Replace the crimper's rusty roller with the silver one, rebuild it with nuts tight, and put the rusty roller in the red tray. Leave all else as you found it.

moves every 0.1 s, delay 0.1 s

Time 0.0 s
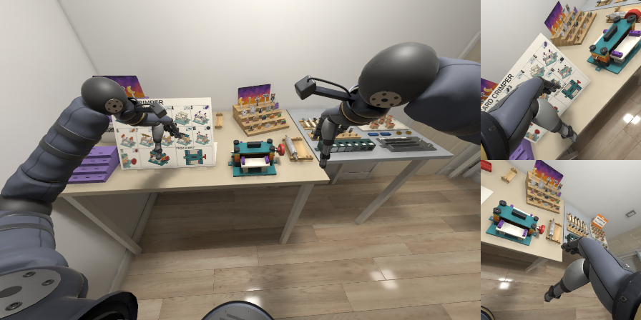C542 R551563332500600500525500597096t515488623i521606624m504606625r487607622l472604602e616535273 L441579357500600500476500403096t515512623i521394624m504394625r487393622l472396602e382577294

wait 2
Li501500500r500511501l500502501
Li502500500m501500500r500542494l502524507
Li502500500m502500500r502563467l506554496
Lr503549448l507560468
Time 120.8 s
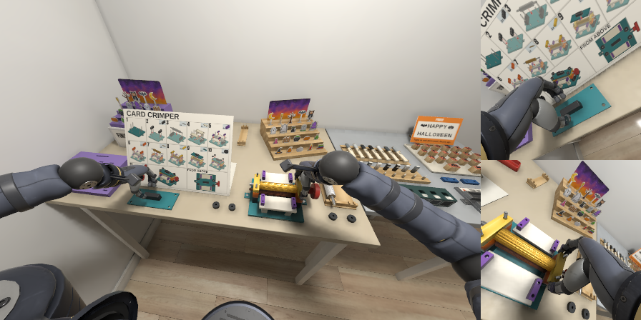C542 R551608337500600500514500599067t515505625i523587625m507587625r490540559l479540553e613584271 L417610338499600501485501401036t515479624i524428625m507428625r490460566l479461559e364549251

R500484500 L515464499t500511500i500488500m500488500
R500480500r500501498l500501499 L529472499t500519500i500480500m500480500
R500478500 L543484499t500520500i500480500m500480500
R500479500 L554495498
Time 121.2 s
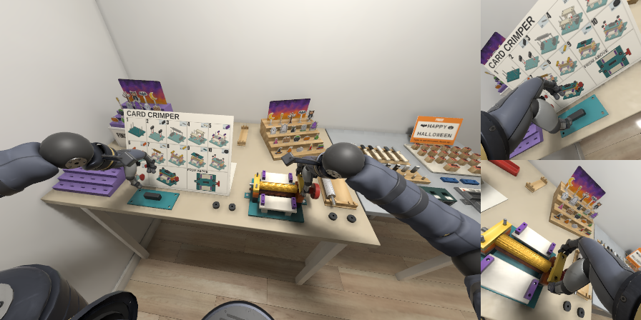C542 R551601337500600500514500599067t515505625i523587625m507587625r490541557l478541552e613581274 L426596338499600501485501401066t515493625i524412626m507412626r490460566l479461559e365551260

R502482498500496500500r499502499l500501499 L559500498
R505486494500489500500 L559500498
R511492488500478500500 L559500497
R516497482500469500500 L559500498e540511567
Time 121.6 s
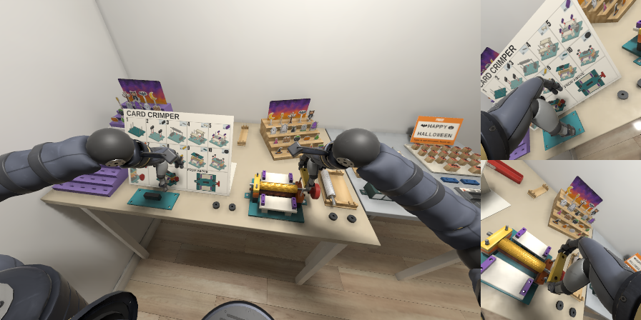C542 R553593335500600500502500600067t515505625i523587625m507587625r490543556l478542551e617578270 L451596337499600501485501401084t515503624i524404625m507404626r490460566l479461559e374557287

R519500478499462500500 L560499499
R520500477499458500500 L560499501499500499500
R520500477500457501500 L559501503
R519500477500457501500 L558501505500500500500e560503544
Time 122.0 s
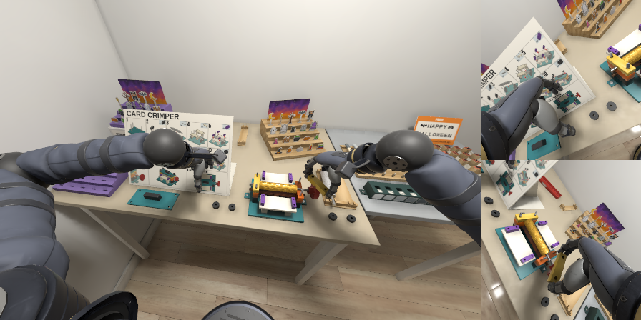C542 R561593326501600500446501584067t515505625i523587625m507587625r490543556l478542551e628577254 L477596337500600500486500401084t515503624i524404625m507404626r490460566l479461559e397562313

R519501477500457501500 L558500506e561501537
R519503478500458501500e505500489 L557499507e559500528
R517509480499462500500 L553500507e554500521
R513516484499468500500 L546501506500500499500e545498514
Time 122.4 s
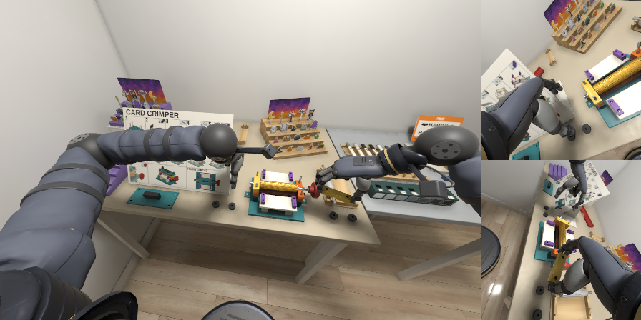C542 R569593316500600501407500536067t515505625i523587625m507587625r490543556l478542551e630576248 L502595340499600500486500401084t515503624i524404625m507404626r490460566l479461559e422561326

R508530489499481500500 L531506504e531504507
R504541495 L516509503e516507502
R501546497 L505508501e505506500
R500543499 Le500501500
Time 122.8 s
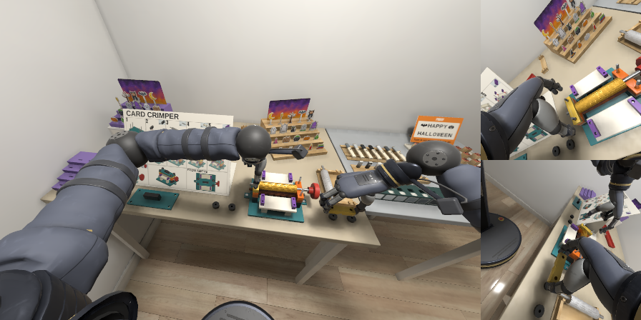C542 R572609312500600500401500514067t515505625i523587625m507587625r490543556l478542551e630582244 L514598342500600500486500401084t515503624i524404625m507404626r490460566l479461559e431563328

R500534500
R500522501
R499511500
L500500499
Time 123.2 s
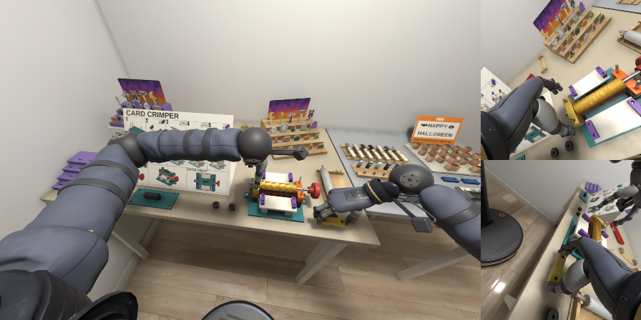C542 R572621312500600500401500514067t515505625i523587625m507587625r490543556l478542551e629585242 L514598342500600500486500401084t515503624i524404625m507404626r490460566l479461559e431562328

hold
hold
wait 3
L499501500
hold
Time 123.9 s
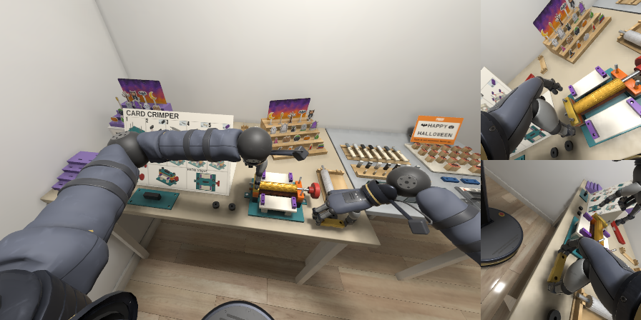C542 R572622312500600500401500514067t515505625i523587625m507587625r490543556l478542551e629585242 L515598342500600500486500401084t515503624i524404625m507404626r490460566l479461559e431563328

hold
hold
R500507500 L500506500
R500513500 L500512500
